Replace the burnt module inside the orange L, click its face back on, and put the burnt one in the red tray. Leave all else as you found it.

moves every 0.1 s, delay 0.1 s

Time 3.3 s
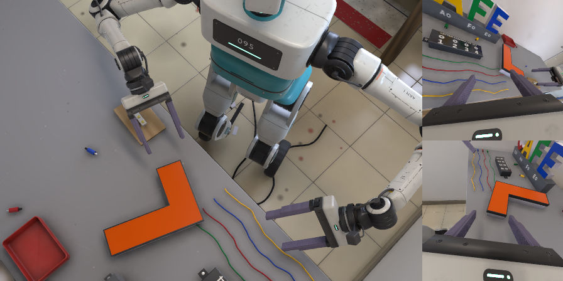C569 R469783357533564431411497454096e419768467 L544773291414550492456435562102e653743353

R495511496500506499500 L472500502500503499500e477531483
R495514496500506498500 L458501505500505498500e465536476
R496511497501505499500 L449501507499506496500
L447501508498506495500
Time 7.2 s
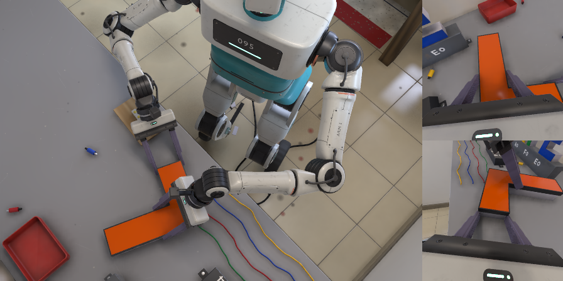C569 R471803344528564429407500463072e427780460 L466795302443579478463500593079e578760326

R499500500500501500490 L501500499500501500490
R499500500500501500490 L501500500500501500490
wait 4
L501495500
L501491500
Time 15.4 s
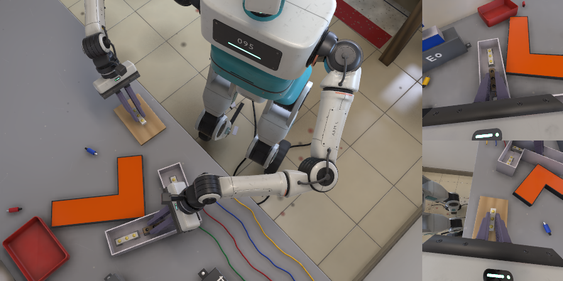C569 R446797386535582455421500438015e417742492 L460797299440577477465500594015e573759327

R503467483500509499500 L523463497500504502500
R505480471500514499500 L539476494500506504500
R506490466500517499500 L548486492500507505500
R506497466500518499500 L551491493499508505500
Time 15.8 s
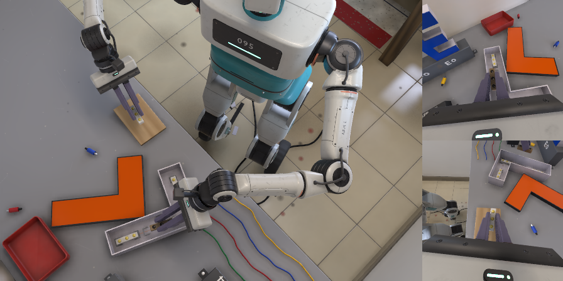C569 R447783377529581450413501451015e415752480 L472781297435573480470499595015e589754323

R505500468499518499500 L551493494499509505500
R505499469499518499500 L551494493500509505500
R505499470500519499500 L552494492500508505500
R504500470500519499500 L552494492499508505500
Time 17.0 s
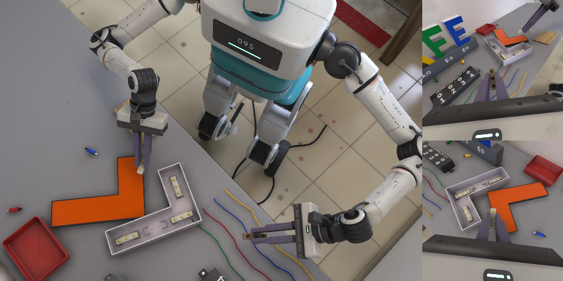C569 R453783338486581443405506532015e426766427 L531773289418557501501500600015e639749340

R504500473500518499500e509478466
R504500474500518499500e510475467
R505500474499518499500e512476469
R505499473499518499500e515474469
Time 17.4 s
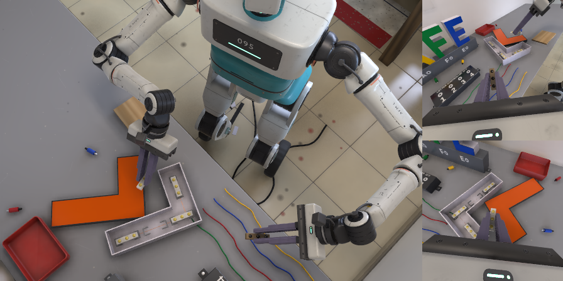C569 R455783326472581449418507557015e430756412 L532773289418557502502500600015e639749340

R505499473500517498500e519474469
R505500473500517498500e522473470
R506500472499518499500e526472471
R506499471499518499500e531473472
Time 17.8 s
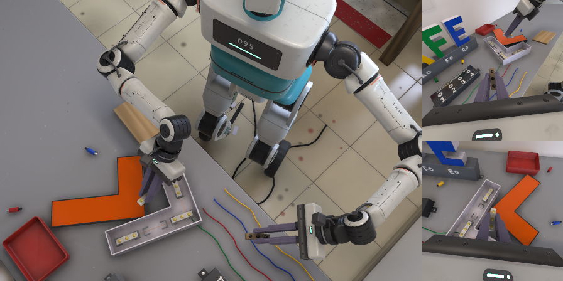C569 R457783314460582459437509577015e441744398 L532773289418557502502500600015e639749340

R507500471499517498500e537479473
R507503472499516498500e543489475
R506514477499513499500
R504526484499509499500
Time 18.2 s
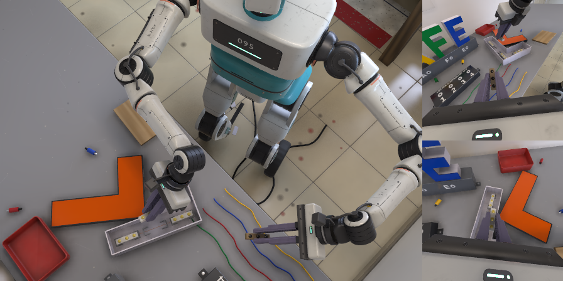C569 R459784302453583470460510591015e459738387 L532773289418557502502500600015e639749340

R502530492 L500500500
R501528498500500500500
R501522500
R501516500
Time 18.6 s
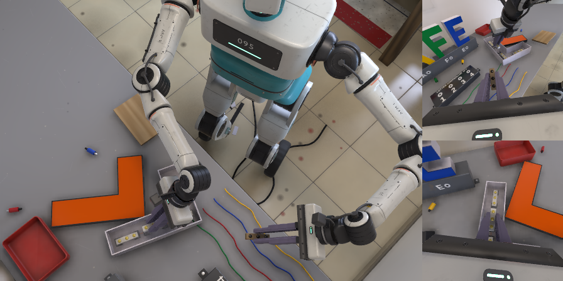C569 R460796299451583472465510593015e463743386 L532773289418557502502500600015e639749340

R500509500
hold
hold
hold
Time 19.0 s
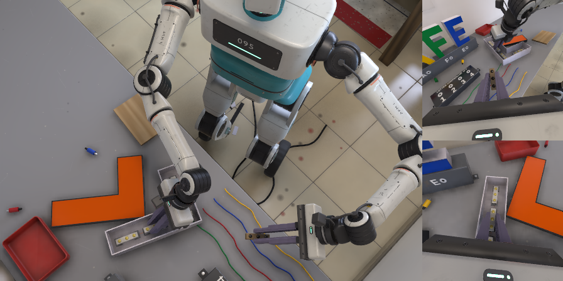C569 R460799299451583472465510593015e463744387 L532773289418557502502500600015e639749340

R501502499
R500504499
R500504500
R499503500
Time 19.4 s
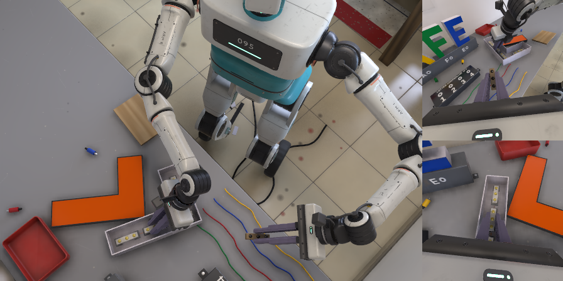C569 R460800299451583472465510593015e464745387 L532773289418557502502500600015e639749340

R498502500
R498501500
R498501501
R498501501501500500500
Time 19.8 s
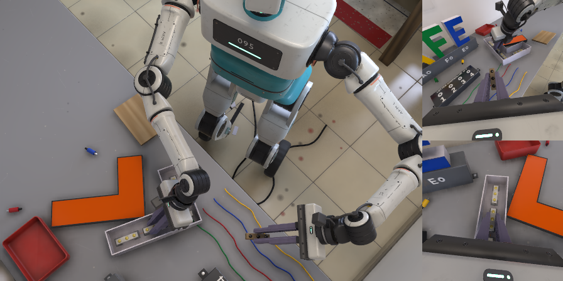C569 R459801299451583472465510593015e463745387 L532773289418557502502500600015e639749340

R500503500505500503500
R501504499509500506500
R502502499506500505500
hold
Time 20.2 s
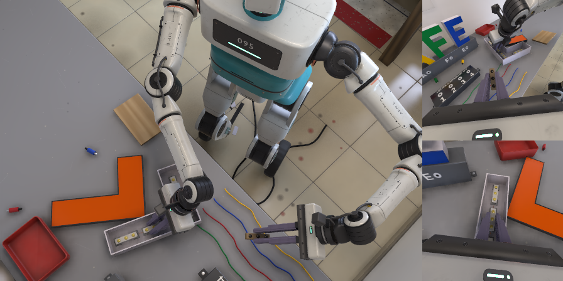C569 R459802299446582480465500594015e473743384 L532773289418557502502500600015e639749340

R499501500500499500500
hold
R500501500
R500501500500500500510
hold
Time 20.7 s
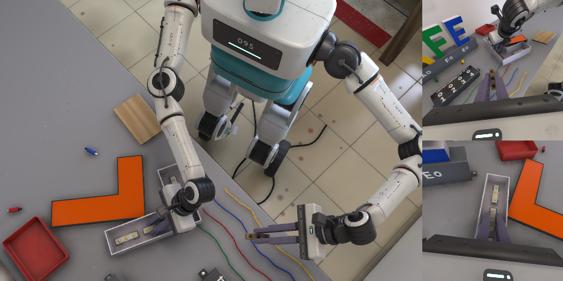C569 R459802299446582479464500593015e472743384 L532773289418557502502500600015e639749340

hold
hold
R500498500
R500491500
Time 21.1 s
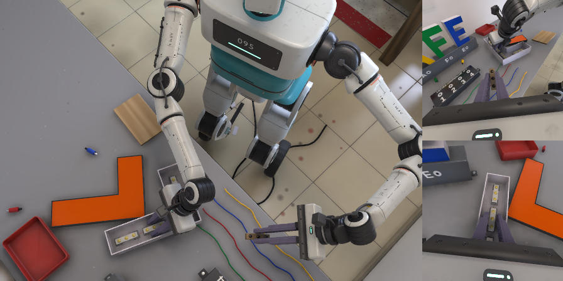C569 R459802299446582479464500593025e472743384 L532773289418557502502500600015e639749340

R500481500
R497467501500501500500
R491458503500502500500
R474467509500505501500
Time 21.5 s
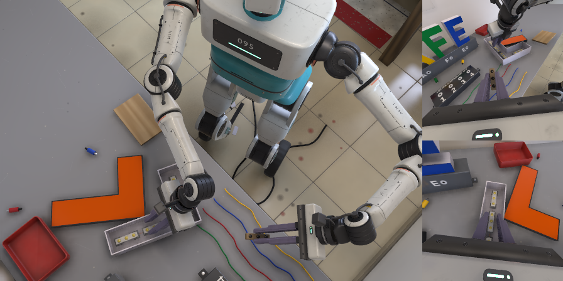C569 R458789299446582480465500594025e469737384 L532773289418557502502500600015e639749340

R458482514499508503500
R449494517499510503500
R447500518499510503500
R448502518500510503500
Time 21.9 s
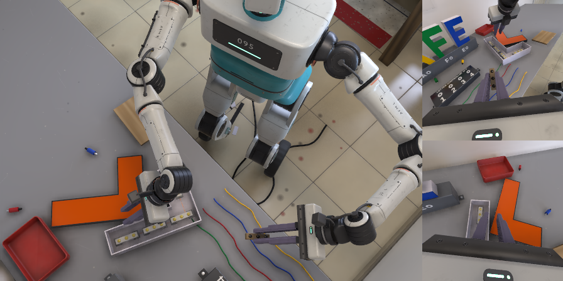C569 R437784306440579486478500598025e457735388 L532773289418557502502500600015e639749340

R451502517500510503500
R463501513499507503500e483497508
R476501509499505502500
R489500504
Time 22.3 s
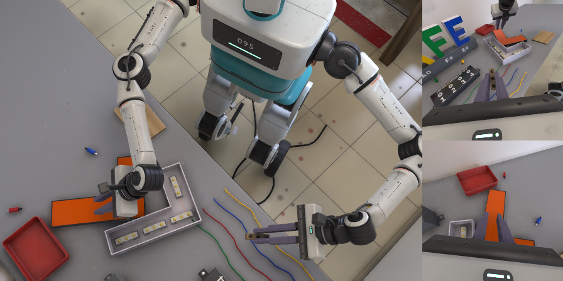C569 R420785312436577492489501599025e450735391 L532773289418557502502500600015e639749340

hold
R500500500
hold
R500501500500500500540
R500504500500500500540
R499507500500500500540
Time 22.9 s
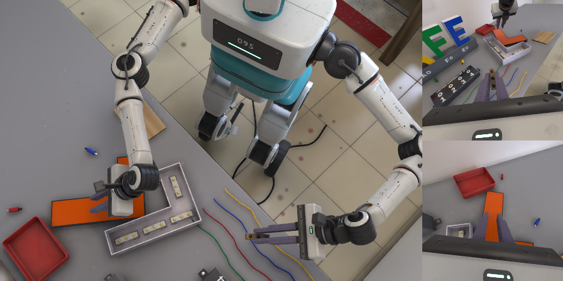C569 R420785313436577493490501599025e449735391 L532773289418557502502500600015e639749340

R498509500500500500540
R498510501500500500540
R498510501500500500524
R498510501
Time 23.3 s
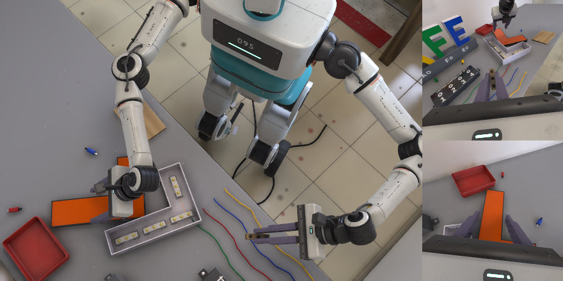C569 R419789313436577493490501599087e449737392 L532773289418557502502500600015e639749340

R498510501
R498510500
R498510500
R499510500
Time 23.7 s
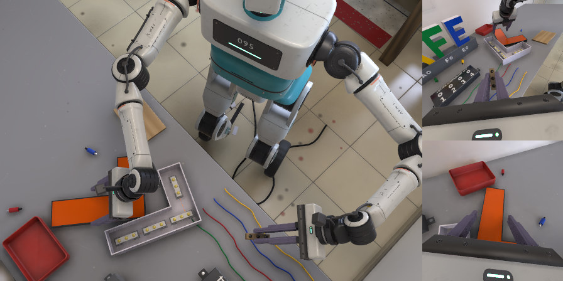C569 R418794313436577493490501599090e449740392 L532773289418557502502500600015e639749340

R500511500
R500511500
R500511500
R500512500
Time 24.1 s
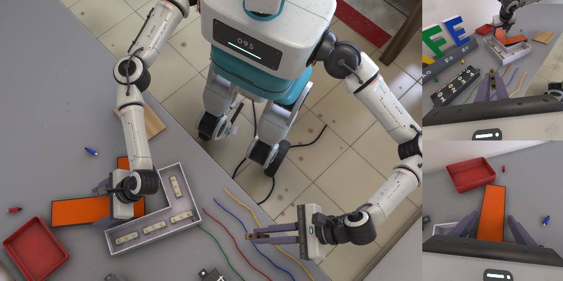C569 R418798313436577493490501599090e450742392 L532773289418557502502500600015e639749340

R500513500
R500511500
R500506500
hold
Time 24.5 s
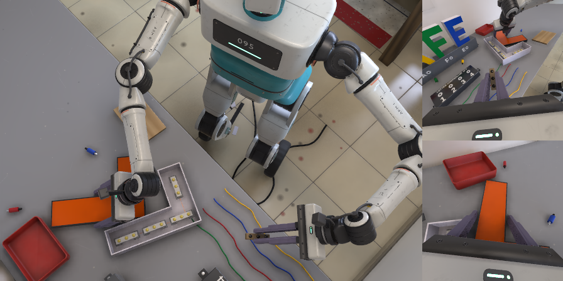C569 R418803313436577493490501599090e451744392 L532773289418557502502500600015e639749340

hold
R500500500500500500460
R500500500500500500460
R500500500500500500460
R500500500500500500460
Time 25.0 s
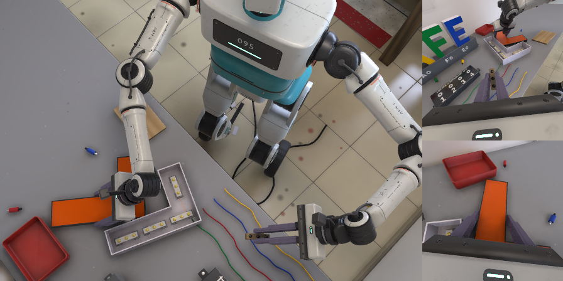C569 R418803313436577493490501599079e451744392 L532773289418557502502500600015e639749340

R500500500500500500490
R500500500500500500490
R500496501500500500490
R499488501
R498474503
R499459505
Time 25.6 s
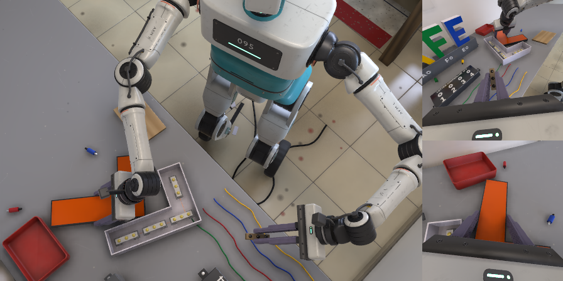C569 R418801313436576493490501599079e450743392 L532773289418557502502500600015e639749340

R508457505501499500500
R524465503501497501500 L500500500
R539478501501495502500
R548490499501494502500e511490493
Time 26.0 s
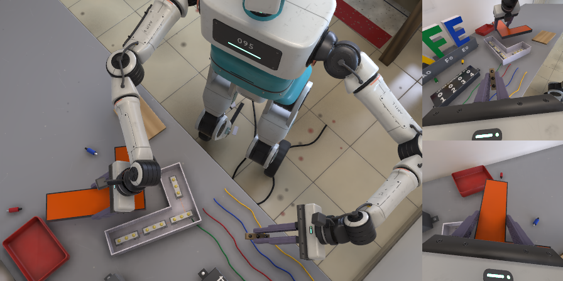C569 R424784315436576491486500599079e447735393 L532773289418557502502500600015e639749340

R552499499502493501500
R553501499502493501500
R552501499502493501500e521493489
R551501498502493502500e524491489
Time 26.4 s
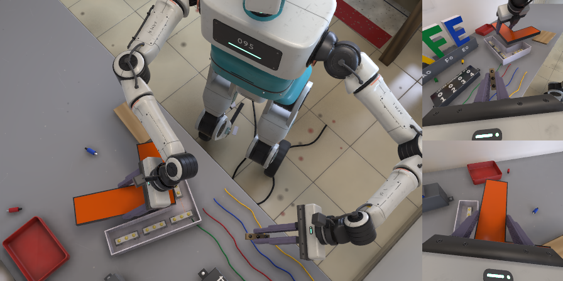C569 R444782315435575486477498597079e452733390 L532773289418557502502500600015e639749340

R543500498501494501500
R531500499501496500500
R517500500501498500500
hold
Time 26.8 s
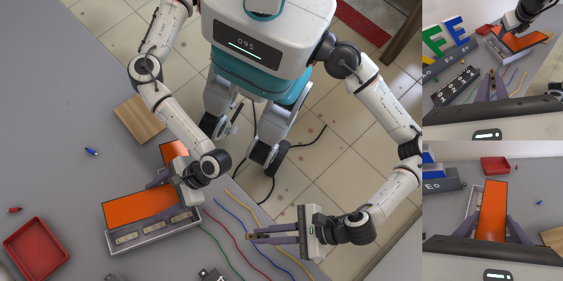C569 R464783314435574481468496595079e462731386 L532773289418557502502500600015e639749340

R501500500
hold
hold
B504500502
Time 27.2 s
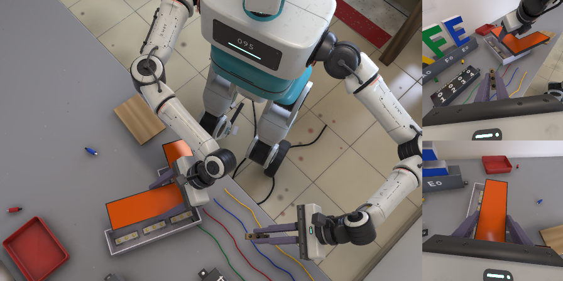C569 R464783314435574481468496595079e462731386 L532773289418557502502500600015e639749340

B516500506
B530500510
B535500511
B529500510
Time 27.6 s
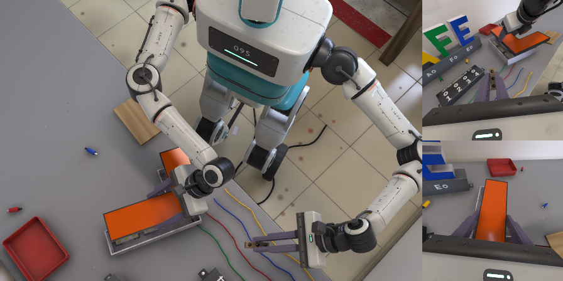C569 R463783305435574480466496594079e460731379 L530773281418557500500500600015e637749336

B515500505
hold
hold
hold
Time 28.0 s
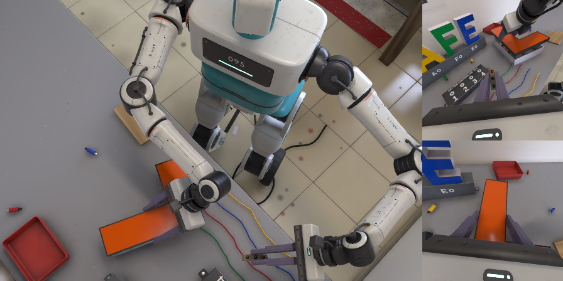C569 R461783299436574479465496594079e457731370 L529773276418557499499500600015e635749330

hold
hold
hold
R501507500
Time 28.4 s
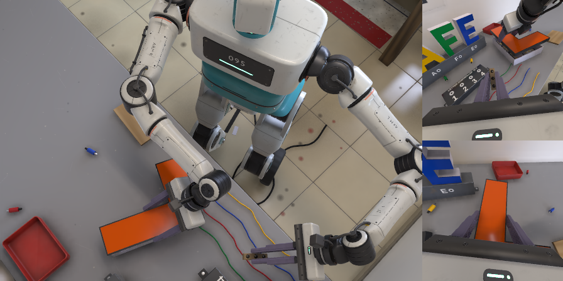C569 R461783299436574479465496594079e457731371 L530773276418557499499500600015e635749331

R501514500
R501517500
R501516500
R499512502
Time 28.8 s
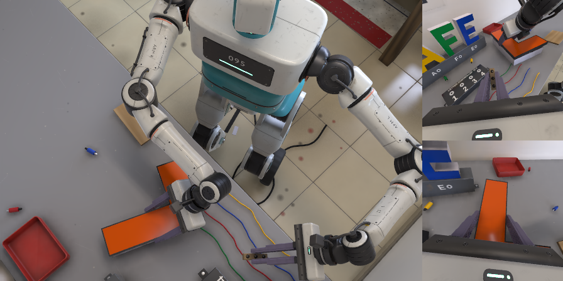C569 R462790299436574479465496594079e458735370 L529773276418557499499500600015e635749331

R497506502
R496503502500499499500
R497503502500500498500
R498504501499500497500
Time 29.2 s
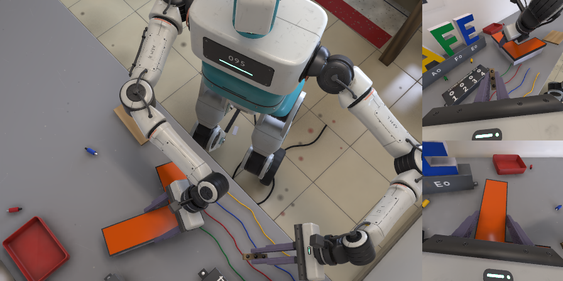C569 R460792299437575479465497593079e455736371 L529773276418557499499500600015e635749331

R499506501498500497500
R500507501498500497500
R500508500
R500509500500500499500
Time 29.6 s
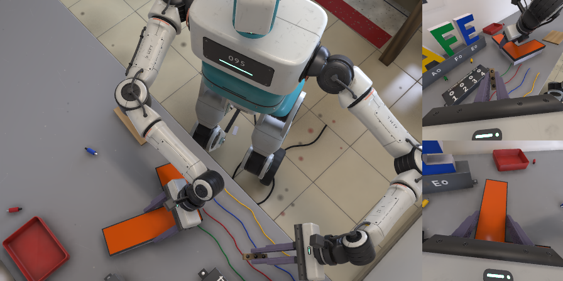C569 R460795300440576477464500593079e452737372 L529773276418557499499500600015e635749331

R500511500
R500515500
R500518500
R500518500
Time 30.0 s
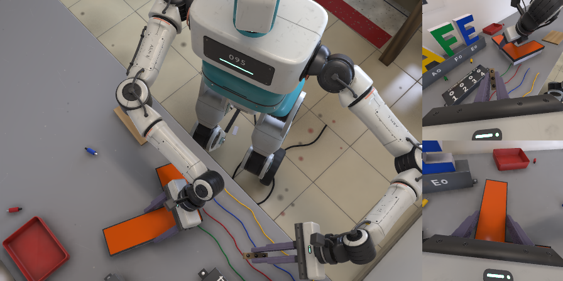C569 R460795300439576476464501593079e453738372 L530772276418557499499500600015e635749331

hold
R500515500
R500511500
R500505500
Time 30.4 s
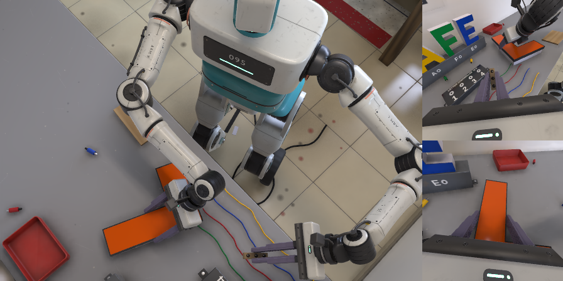C569 R460795300438575476464501593079e453738372 L530773276418557499499500600015e635749331

R500500500
R500496500
R500493500
R500493500
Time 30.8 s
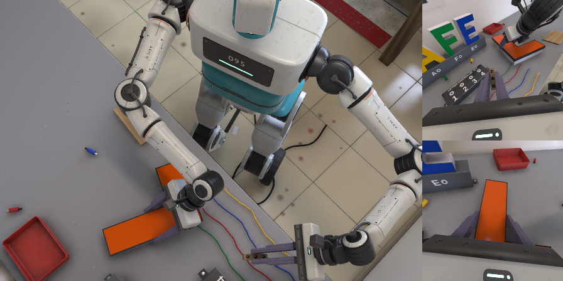C569 R460795300440577477464501593079e452737372 L529773276418557499499500600015e635749331

hold
hold
hold
R501501500
R502502500
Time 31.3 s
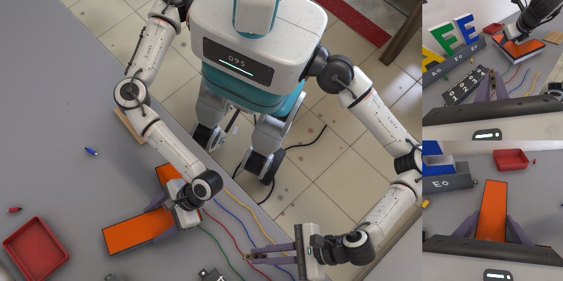C569 R460794299440577477464501593079e452737372 L529773276418557499499500600015e635749331

R502503500
R502503500
R502502501
hold
